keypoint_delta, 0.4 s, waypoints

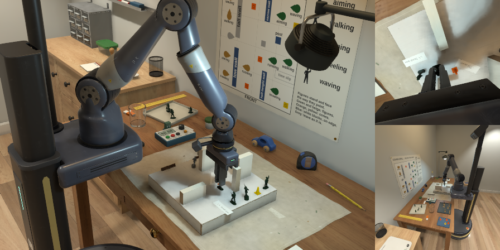R 117 758 1101, -1 100 -1, -52 0 86, 12. Base. Camera 861, 1 45 89, 100 -2 0

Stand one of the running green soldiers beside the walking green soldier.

R500520500498500505503499497 B500500500
